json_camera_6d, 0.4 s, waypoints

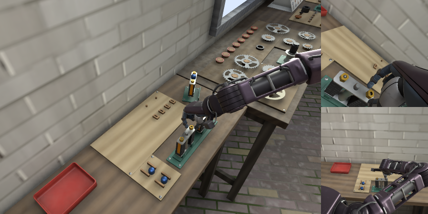R 102 63 738, -1 71 70, -73 -48 48, 7, tips 5 25 104, 21 51 105, 6 38 56, -8 34 50, -18 34 45. Base. Camera 1536, 1 -71 -70
{"arm": {"position": [0.102, 0.063, 0.738], "rotation": [-0.686, 0.505, -0.524, -0.728, -0.485, 0.485], "gripper": 0.007, "thumb": [0.005, 0.025, 0.104], "index": [0.021, 0.051, 0.105], "middle": [0.006, 0.038, 0.056], "ring": [-0.008, 0.034, 0.050], "little": [-0.018, 0.034, 0.045]}, "base": [0.000, 0.000, 0.000]}

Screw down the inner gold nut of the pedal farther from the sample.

{"arm": {"position": [0.102, 0.063, 0.738], "rotation": [-0.686, 0.506, -0.524, -0.728, -0.485, 0.485], "gripper": 0.000, "thumb": [0.010, 0.039, 0.103], "index": [0.018, 0.037, 0.102], "middle": [0.006, 0.038, 0.057], "ring": [-0.008, 0.034, 0.051], "little": [-0.018, 0.034, 0.046]}, "base": [0.000, 0.000, 0.000]}
